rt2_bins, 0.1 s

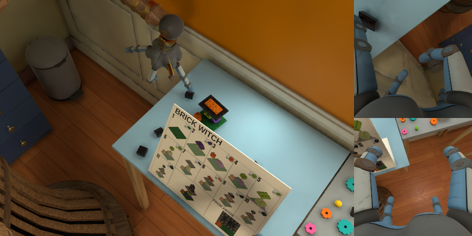R 646 -416 237, 49 9 -87, -36 -89 -29, 195, tips 0 -110 179, 109 0 179, 0 109 179, -109 0 179. L 565 401 79, -17 16 -97, -68 -74 0, 48, tips 0 33 163, 142 0 161, 0 -34 163, -146 0 158. Base. Camera 460 -470 1198, 10 50 -86, 97 -22 -2

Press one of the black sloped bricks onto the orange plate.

0 128 128 128 128 128 128 0 128 128 128 128 128 128 128 128 128 128 128 128 136 121 133 126 126 107 193 128 128 128 127 128 129 128 128 128 128 128 128 128 128 128
